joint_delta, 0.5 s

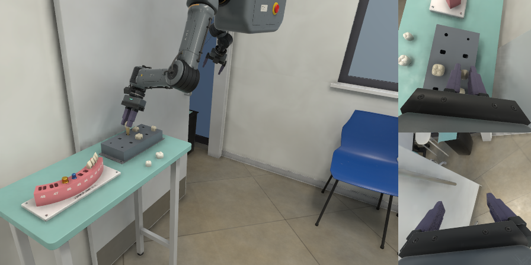R joints 85 35 -126 132 -84 -58 77, 360 -243 253, 51 -19 -84, -77 -54 -35, 94. L joints -17 29 -4 102 -37 -95 -32, 293 438 106, -10 52 -85, 98 19 0, 20. Torso joints 686. Base. Camera -683 1121 618, 57 -70 -42, -76 -65 6

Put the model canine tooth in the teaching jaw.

R500500500500500500501500 L413420740606474472344480 B500500500
